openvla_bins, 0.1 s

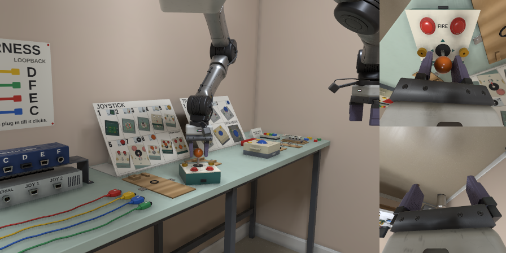R 536 -22 946, -1 99 15, -5 -15 99, 94. L 32 96 1135, -1 99 15, -100 -1 -3, 42. Base. Camera 362, 1 -99 -15

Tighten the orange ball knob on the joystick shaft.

128 128 128 128 128 128 255 128 129 128 128 88 122 112 128 128 128
